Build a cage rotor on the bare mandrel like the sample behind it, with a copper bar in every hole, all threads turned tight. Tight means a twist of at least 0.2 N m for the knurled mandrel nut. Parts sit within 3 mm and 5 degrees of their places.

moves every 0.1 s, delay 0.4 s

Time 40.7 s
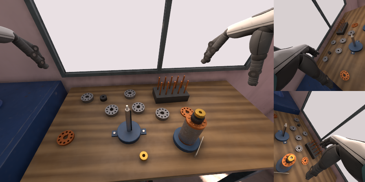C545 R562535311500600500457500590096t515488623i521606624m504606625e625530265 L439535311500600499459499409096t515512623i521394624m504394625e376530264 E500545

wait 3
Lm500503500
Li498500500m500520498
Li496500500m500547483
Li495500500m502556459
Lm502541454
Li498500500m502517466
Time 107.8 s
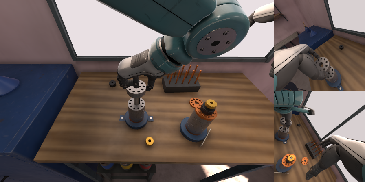C547 R563535310500600500459500591096t515488623i521606624m504606625e626530263 L500558311503597524599500488034t515487624i515421625m507455563e461485277 E501546

hold
L500501500
L500503500
L500507500e504500498
L500510500e506499497
L500511500e506499497
L500511500e507500497
L500511500e507500496
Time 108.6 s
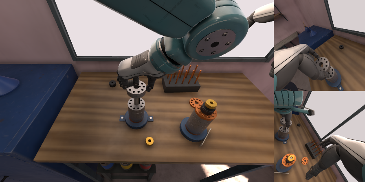C547 R563535310500600500459500591096t515488623i521606624m504606625e626530263 L500559311503597524599500488034t515487624i515421625m507455563e462486277 E501546

L500511500e507500496
L500513500e508500496
L500514499e510500495
L500514499e510501495
L500511500e508501496
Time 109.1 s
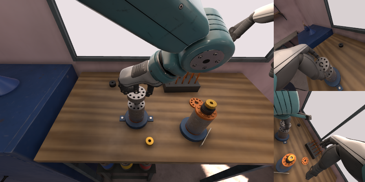C547 R563535310500600500459500591096t515488623i521606624m504606625e626530263 L500566311503597524599500488034t515487624i515421625m507455563e466486275 E501546

L500507500e505501498
L500504500e503500498
hold
hold
hold
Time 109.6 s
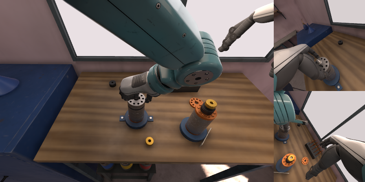C547 R563535310500600500459500591096t515488623i521606624m504606625e626530263 L500573311503597524599500488034t515487624i515421625m507455563e470486273 E501546

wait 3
L500500500t501490499i501510499
L500501500t501500500i500501500
Lt500501500i500499500
Lt500501500i500498500
Lt500502500i500498500
Lt500502500i500498500
Lt500508500i500492500m500501504
Lt500507500m500502507
Ri498500500m500487500 Lt500505500m500502508
Ri496500500m500461491 Lm500500506
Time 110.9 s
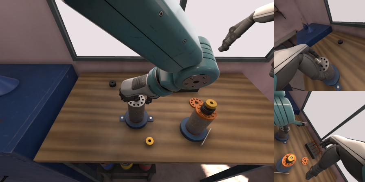C547 R563535310500600500459500591096t515488623i521606624m504606625e626530263 L500574311503597524599500488039t515490624i515417625m507455563e471487273 E501546

Ri495500500m501443468 Lm499499504
Rm502452453 Lm499499503
Ri498500500m502476459
Lm500500501
hold
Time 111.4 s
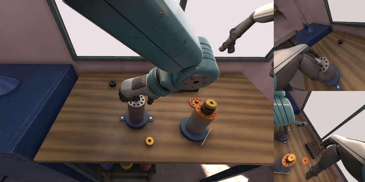C547 R563535310500600500459500591084t515488623i518606624m504568616e626530263 L500574311503597524599500488048t515497624i515410625m507457572e471487273 E501546

hold
R500502501500499501500t500504501i499496501 L500497500500501500500
R500505502499498501500t500510501i499490501 L500493499
R502512505498495503500t500512501i500489501 L500485499499504500500e487496504
R502520509496492505500t500511501i500490501 L499477500498509500500e477494507
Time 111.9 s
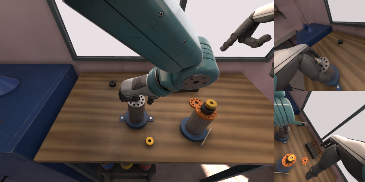C547 R563535310500600500459500591072t515488623i516605624m506544575e626530263 L500574311503597524599500488049t515497624i515410625m506456574e471487273 E501546

R503532514494487507500t500511501i500489501m500500498 L495471501498517500500e465492508
R503541518492483509500t500501500i500498500m500500499 L488468501497524501500e454492509
R504548522490480511500t500503500i500498500 L477471500496531502500e438496511
R504553524488479511500t500516499i501485499m500500498 L466477500496535502500e425502511
R504556525487478510500t500500499i500500499m500500501 L455484500497536502500e416509506
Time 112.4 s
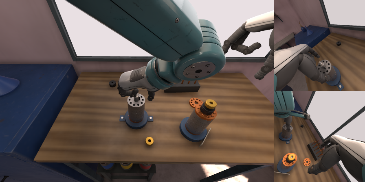C546 R564544314493600494448502585050t515502625i515591626m506544575e628535260 L499565311506597522597499474049t515497624i515410625m506456574e461484275 E501546

R503555524487478508500t500506500i500495500m500499500 L449489500497537503500
R502551522487479506500t500492500i500509500m500500501 L447492499497537504500
R502545519489482505500i500505500 L447493498498537505500
R502536514492487503500 L446492498498537505500
R501526508495491502500 L446492498499537505500e424545456
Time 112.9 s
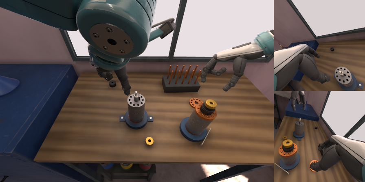C547 R565571325482592466419506558040t515509624i515584625m506544574e622549268 L480554310512599509563500422049t515497624i515410625m506456574e421486278 E501546

R501516505 L446492498499537505500e436551452
R501508503499498500500 L448493498500536505500e450552453
R500503501 L452493498501533504500
R500500500500500499500 L458494498501530504500
L467496498501524504500
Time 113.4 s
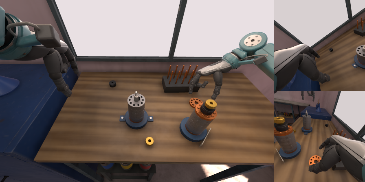C546 R566588331486586450408507538047t515504625i515589625m506544574e610555280 L449549309506600500492500400049t515497624i515410625m506456574e380506258 E501546

L477497499501517503500
L486498500500510502500
L493499500500505501500
L497500500
hold
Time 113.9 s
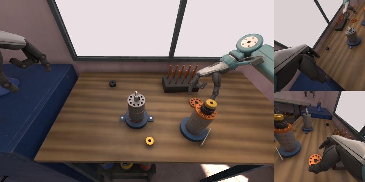C547 R566589331487585450408507537047t515504625i515589625m506544574e610556280 L432547308501600500453501412049t515497624i515410625m506456574e368525243 E501546

hold
hold
hold
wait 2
R500503500
R500507500
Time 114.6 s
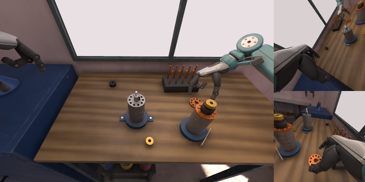C547 R566589331487585450408508538047t515504625i515589625m506544574e610556280 L430546308500600500449500414049t515497624i515410625m506456574e367526242 E501546

R499513500
R499517500
R499518500
R499517500
R499512500
R500507500
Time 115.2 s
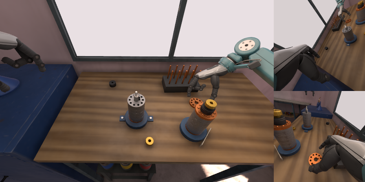C547 R566594331487585450408508538047t515504625i515589625m506544574e609558280 L430546308500600500449500414049t515497624i515410625m506456574e367526242 E501546

R500504500
hold
Ri499500500
hold
R500501500t500501500i499497500
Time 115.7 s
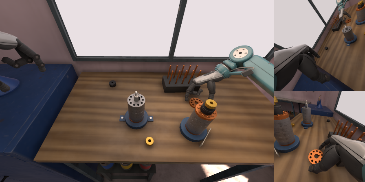C546 R566599331486586450408507538047t515504625i516589625m506544574e609560280 L430546308500600500449500414049t515497624i515410625m506456574e367526242 E501546

R501500500t500504500i500495500
R501499500
Ri500495500
Rt500503500i500495500
Rt500503500i500495500
Rt500503500i499500500
Rt500503500
Rt500503500i500502500
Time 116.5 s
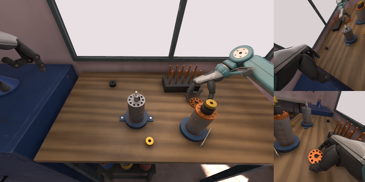C547 R566599331486585450408507538041t515508625i516583625m506544574e609560280 L430546308500600500449500414049t515497624i515410625m506456574e367526242 E501546

Rt500504500
Rt500504500
Rt500504500
Rt500504500
Rt500504500
Rt500504500
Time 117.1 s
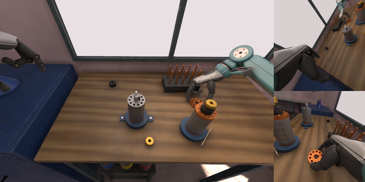C547 R566599331487585450408508538034t515514625i515583625m506544574e609560280 L430546308500600500449500414049t515497624i515410625m506456574e367526242 E501546

Rt500504500
hold
Rt500504500
Rt499502499i500497500
R499500500t500510498i501489499m500500498
Rt501518495i502480497m500500497
Rt502525493i502474495m500500497
Rm500500497
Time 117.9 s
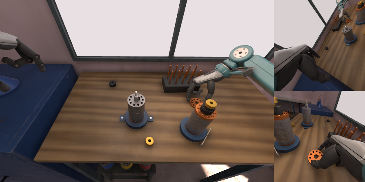C546 R566599331487585450408508538027t516521624i515582625m506544574e609560280 L430546308500600500449500414049t515497624i515410625m506456574e367526242 E501546

Rm500500497
Rm500500497
Rm500500497
Rm500500497
hold
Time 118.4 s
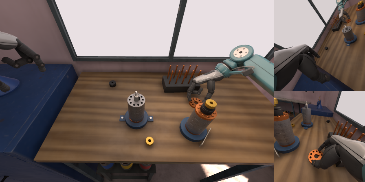C546 R566598331486586450408507538023t515522624i516576625m506544570e609560280 L430546308500600500449500414049t515497624i515410625m506456574e367526242 E501546

Rm500500497
hold
hold
R501501500m500501498
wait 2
R500500500
R500499500
hold
R500498500
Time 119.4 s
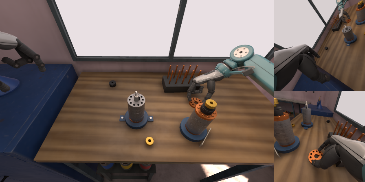C546 R566598331486585450408507537023t515522624i516576625m506545562e609560280 L430546308500600500449500414049t515497624i515410625m506456574e367526242 E501546

R500496500
R500494500
R500494500
R500494500
R500492500500501500500
R500486500500504500500
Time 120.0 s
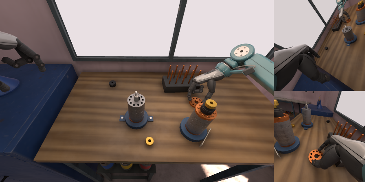C547 R566597331487585450408508538023t515523624i515577625m506545562e609559280 L430546308500600500449500414049t515497624i515410625m506456574e367526242 E501546

R501479500500507500500e510490494
R501471500500512501500
R500466499500516501500
R498464498500520501500
R494465496500522500500
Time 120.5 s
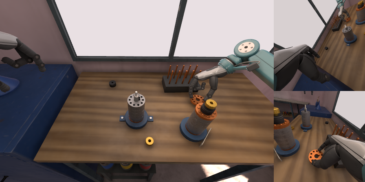C547 R566591331484586451410508543023t515523624i515577625m506545562e611557279 L430546308500600500449500414049t515497624i515410625m506456574e367526242 E501546

R488470494500523501500
R482475492501524501500
R475480491500524500500
R470482489500524500500
R466485488500524501500e507489491
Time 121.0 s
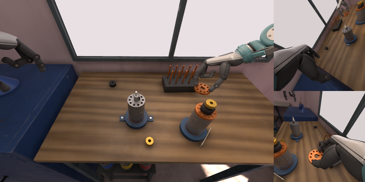C547 R563573330467586460431507572023t515523624i515577625m506545562e621551269 L430546308500600500449500414049t515497624i515410625m506456574e367526242 E501546

R465487487500524501500
R464488486500524501500
R463488486500524501500
R462487486500524501500
R462488487500524501500
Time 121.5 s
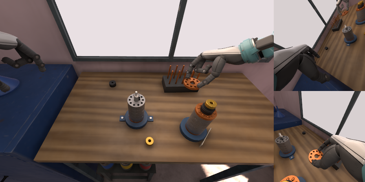C546 R546564325453586479468506595023t515523624i515577625m506545562e626546264 L430546308500600500449500414049t515497624i515410625m506456574e367526242 E501546

R462489487500524500500
R462491487500524500500
R462492487500524500500e447480544
R462495486501524501500e441472539
R464498487501523500500e439463530
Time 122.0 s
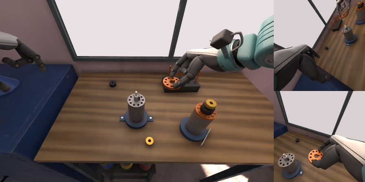C547 R526558318449586502511505599023t515523624i515577625m506545562e615542278 L430546308500600500449500414049t515497624i515410625m506456574e367526242 E501546

R467500488500520500500e443462520
R473502491500516500500e453467511
R481504493500512500500e464476505
R489503496500507500500e481485502
R495502498500503501500e492490499
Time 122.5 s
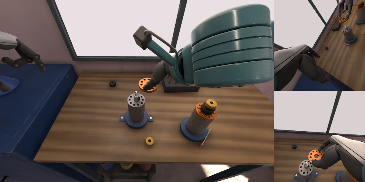C547 R507556312454586523550503586023t515523624i515577625m506545562e585527296 L430546308500600500449500414049t515497624i515410625m506456574e368526242 E501546

hold
hold
hold
hold
hold
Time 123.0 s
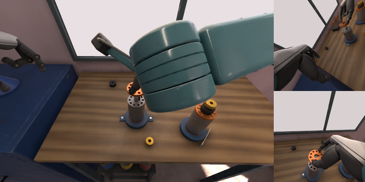C546 R501558311457585529561503579023t515523624i515577625m506545562e575519297 L430546308500600500449500414049t515497624i515410625m506456574e367526242 E501546

hold
R499502500e498497499
R499504499500501499500e498493499
R500507498e495493498
R500509498501501499500e494496499
R500511498501501499500e493499500
R500512499
R500511500
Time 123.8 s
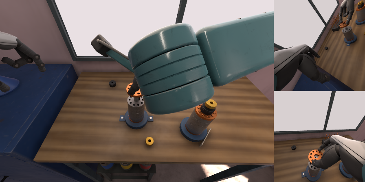C547 R501559310458586529561503579023t515523624i515577625m506545562e574517296 L430546308500600500449500414049t515497624i515410625m506456574e368526242 E501546

R500511500
R500510499
R500509499
R500507500
R500504500
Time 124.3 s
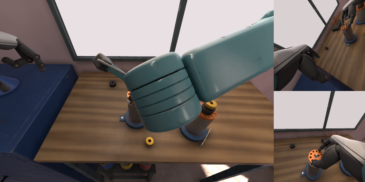C547 R501565310459586531562502578023t515523624i515577625m506545562e572518297 L430546308500600500449500414049t515497624i515410625m506456574e367526242 E501546

R500501500
hold
hold
hold
hold
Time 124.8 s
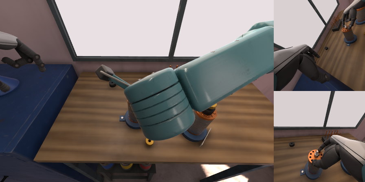C546 R501569310459586531562502578023t515523624i515577625m506545562e572520298 L430546308500600500449500414049t515497624i515410625m506456574e367526242 E501546

hold
R500501500t502519495i502482496m500500501
R500502500t501504499i501494499m500499505
Rt500487501i500508501m500498510
Rt500481500i499513500m500500508
Rt500480500i499515500m500500506
Rt500489500i499512499m500500504
Rt500496500i500503500
R500499500i500499500m500500501
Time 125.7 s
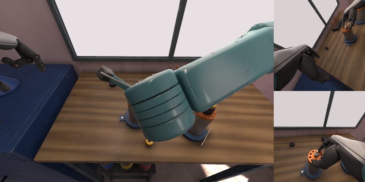C546 R501569310459586531562501578033t515514625i516582626m506543571e572520298 L430546308500600500449500414049t515497624i515410625m506456574e367526242 E501546

R500497500
R500492501
R500485500
R500480500e502484495
R500479500e501476492
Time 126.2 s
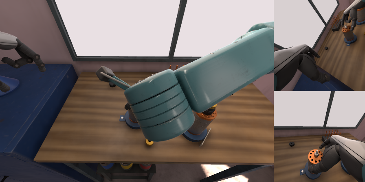C547 R501569310459586530562502578049t515503624i515590625m506544574e572520298 L430546308500600500449500414049t515497624i515410625m506456574e367526242 E501546

R500483500e500477491
R500489500
R500495500
hold
hold
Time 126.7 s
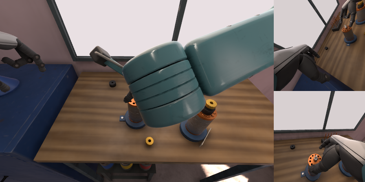C547 R501560310459586531562502578048t515503624i515590625m506544574e573512295 L430546308500600500449500414049t515497624i515410625m506456574e367526242 E501546

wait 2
Rt500499500i500502500
R500500500t500494500i500507500
Rt500489500i500512500
Rt500487499i500513499
Rt500490498
hold
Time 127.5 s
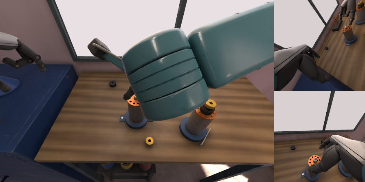C547 R501559310459586531562502578049t515503624i515591625m506544574e573511295 L430547308500600500449500414049t515497624i515410625m506456574e367526242 E501546

hold
hold
hold
R502499502500499499500t500509502i500495501
R505498505500497498500t500515502i500490501
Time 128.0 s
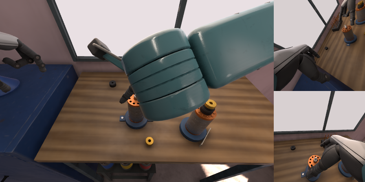C547 R501559310459586531562502578070t515488623i515604624m506544574e573511295 L430547308500600500449500414049t515497624i515410625m506456574e367526242 E501546

R511496513499492497500t500516499i500488501
R517493521498486496500t500512494i500492499
R525490531497480493500t500510488i500492491
R532488539497474491500t501511484i500490485
R538485545498469489500t501510487i501489483
R541484548500466488500t501512492i501490489
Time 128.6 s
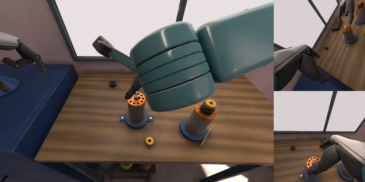C546 R504557314460588526555500583049t515503624i515592626m506544574e583512293 L430547308500600500449500414049t515497624i515410625m506456574e368526242 E501546

R541485549502465487500t501510497i502490495
R540489547503464487500t501512499i501490499
R535500541505463487500t501508500i501490500e508510497
R528514533507463487500i501495500
R518529521509466489500i500498500
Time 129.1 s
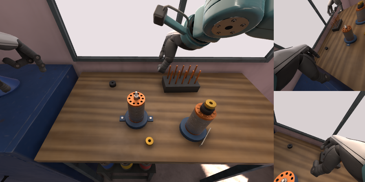C546 R523550335469595504506498600025t516520606i516576608m506544574e605519283 L430547308500600500449500414049t515497624i515410625m506456574e367526242 E501546

R508539510509470492500t500498499i501495498m500500499
R503539503507476494500t499496500i500498500m500500501
R500531501505483496500t500501500
R500520500503491497500t501506498i501495498m500500499 L500500500
R500511499501496498500t500501500i500500501m499500500
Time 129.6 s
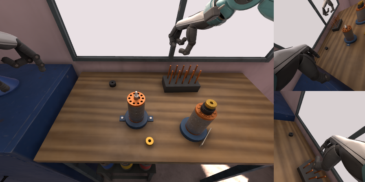C547 R538557352489599501444493583010t518529606i518566608m506544574e608528283 L430546308500600500449500414049t515497624i515410625m506456574e367526242 E501546

Rt500501500i500498500m500500499
Ri499503501m500500501
Rt500500501
hold
hold
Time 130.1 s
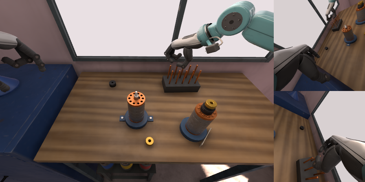C546 R539569353495600505427492568007t518531605i518561607m506543574e609533284 L430546308500600500449500414049t515497624i515410625m506456574e367526242 E501546

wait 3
R500503500
R500506501
R500512501
R500517501e502504498
R500519500501499501500
R500518500
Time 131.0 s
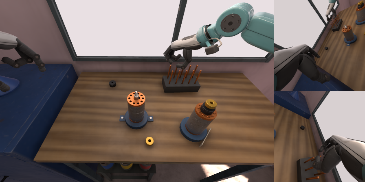C546 R538570353495600505427493568008t517530607i518564607m506544574e609534284 L430546308500600500449500414049t515497624i515410625m506456574e368526242 E501546

R500514501500500500500
R500508501
hold
hold
R500500500
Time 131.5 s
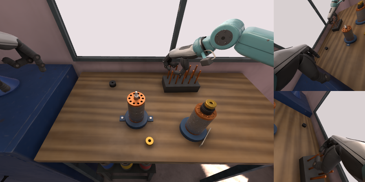C547 R538579353494600506427492568008t517530607i518564607m506544574e609537283 L430547308500600500449500414049t515497624i515410625m506456574e367526242 E501546

hold
Rt500503500i500498501
Rt500505500i500496501
Ri500495500
Ri501494500
Ri501494500
Rt500501500i501495500
Rt500502500i501494500
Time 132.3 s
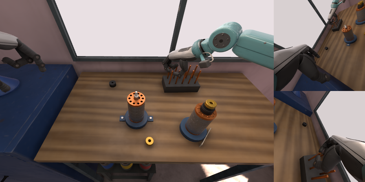C547 R538580353494600506427492568003t518534607i518561608m506544574e609538283 L430546308500600500449500414049t515497624i515410625m506456574e367526242 E501546

Rt500502500
Rt500499499i500499499
Rt500501498i500498497m500500499
Rt501504497i501496496m500500497
Rt501505497
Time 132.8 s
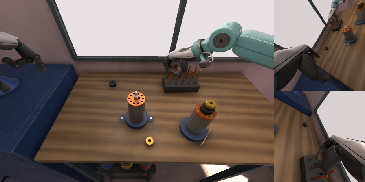C547 R538580353494600506427492568000t517536607i519554609m506544574e609538283 L430546308500600500449500414049t515497624i515410625m506456574e367526242 E501546

Rt501505498i501495498m500500497
R500497500m500500497
R500493500m500500497
R500485500t500506498m500500497
R499476499t501506498m500500497
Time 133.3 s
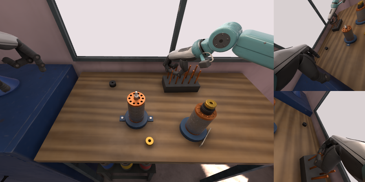C547 R538580353494600506427492568000t518536605i520553607m506544571e609538283 L430546308500600500449500414049t515497624i515410625m506456574e367526242 E501546

R497465496
R493458492i500495497m500500497
R483460481e497478500
R473467471m500500497e497478499
R466474463500500499500e495480500
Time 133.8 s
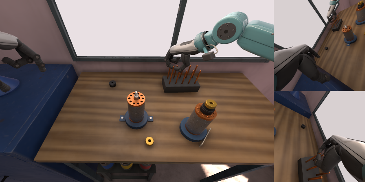C547 R538570353494600506427492568000t518536606i520553608m506544567e609534284 L430546308500600500449500414049t515497624i515410625m506456574e367526242 E501546

R463479459e492482502
R462483457m500501499e488481504
R462484457501500500500e486479504
R465486460
R469488465
